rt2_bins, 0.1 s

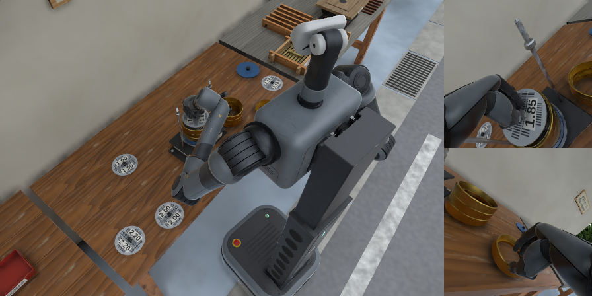R 377 -314 63, 35 -13 -93, 89 -26 37, 22, tips 17 27 124, 25 66 125, 6 66 124, -14 66 121. L 523 43 200, 1 -1 -100, -100 0 -1, 8, tips 17 -35 123, 24 -58 125, 6 -60 125, -13 -53 121. Base. Camera -253 583 1274, 43 -38 -82, -66 -75 0

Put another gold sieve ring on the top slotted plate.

0 128 128 120 128 128 128 196 128 128 128 128 128 128 128 128 128 128 128 128 128 128 123 128 128 128 255 128 128 128 128 128 128 128 128 128 128 128 128 128 128 128
